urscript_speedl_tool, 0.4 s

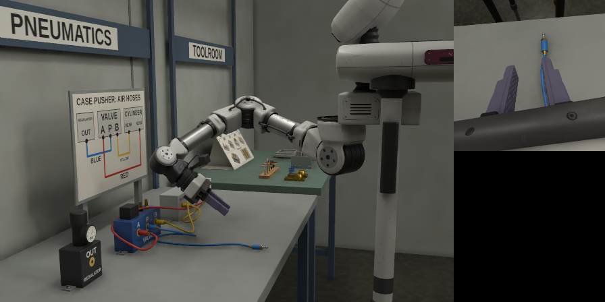R -12 358 1357, 77 63 -7, -10 1 -99, 31. Base. Camera 468, 0 14 99, 100 1 0

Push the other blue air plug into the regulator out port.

speedl(in_tool([0.007, 0.011, 0.059, -0.30, 0.00, 0.25]), a=5)
rq_move(184)
set_base([0.000, 0.000, 0.000])
